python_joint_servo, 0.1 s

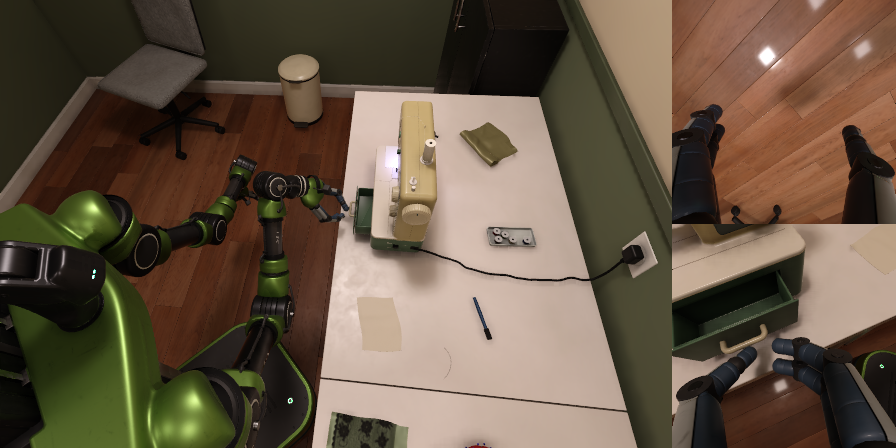R joints -48 41 94 -48 -96 163, 578 79 800, 32 -61 -73, -90 -44 -2, 17, tips 0 -39 146, 12 -3 138, -12 -6 136. L joints 41 33 51 -27 -113 -45, 442 593 405, 0 0 -100, -100 0 0, 126, tips 0 75 145, 12 -74 147, -12 -74 147. Torso joints 260. Camera 239 -391 1690, 30 44 -85, 78 -63 -4
right.servo_j([-0.840, 0.716, 1.648, -0.831, -1.667, 2.850])
right.gripper.move(0.017)
right.move_thumb(0.000, -0.039, 0.146)
right.move_index(0.012, -0.003, 0.138)
right.move_middle(-0.012, -0.006, 0.136)
left.servo_j([0.711, 0.568, 0.891, -0.474, -1.980, -0.784])
left.gripper.move(0.126)
left.move_thumb(0.000, 0.075, 0.145)
left.move_index(0.012, -0.074, 0.147)
left.move_middle(-0.012, -0.074, 0.147)
torso.move(0.260)

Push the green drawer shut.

right.servo_j([-0.806, 0.713, 1.652, -0.809, -1.650, 2.832])
right.move_index(0.012, -0.004, 0.138)
